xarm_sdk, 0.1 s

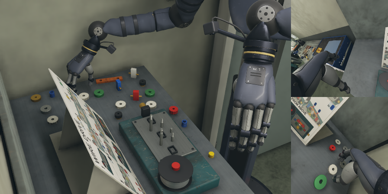R 93 -635 934, 1 0 -100, 84 -54 1, 54, tips 15 12 124, 24 81 125, 6 82 125, -10 40 66, -22 39 60. L 503 -78 1239, 0 0 -100, -100 0 0, 96, tips 15 12 123, 21 -106 124, 4 -106 125, -13 -107 122, -28 -104 102. Camera 1074 -125 1739, -76 -20 -62, -26 97 0
right.set_servo_cartesian([93.5, -634.9, 933.7, 179.6, -0.3, 57.6])
right.set_gripper_position(479)
right.move_thumb(15.1, 12.3, 124.2)
right.move_index(23.8, 81.3, 125.4)
right.move_middle(6.2, 81.6, 125.4)
right.move_ring(-10.0, 40.0, 66.2)
right.move_little(-21.6, 39.2, 59.6)
left.set_servo_cartesian([502.6, -77.8, 1238.8, 180.0, 0.0, -90.0])
left.set_gripper_position(850)
left.move_thumb(15.0, 12.0, 123.1)
left.move_index(21.1, -105.6, 124.2)
left.move_middle(4.0, -106.2, 125.3)
left.move_ring(-12.6, -106.9, 121.5)
left.move_little(-28.2, -104.4, 102.2)

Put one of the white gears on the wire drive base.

right.set_servo_cartesian([91.3, -635.8, 927.0, 179.9, 0.1, 56.2])
right.move_thumb(15.2, 12.5, 124.3)
right.move_index(23.8, 81.8, 125.5)
right.move_middle(6.2, 81.5, 125.4)
right.move_ring(-10.1, 40.1, 65.5)
right.move_little(-21.0, 39.3, 59.1)
left.set_servo_cartesian([502.7, -77.7, 1238.7, 180.0, 0.0, -90.0])
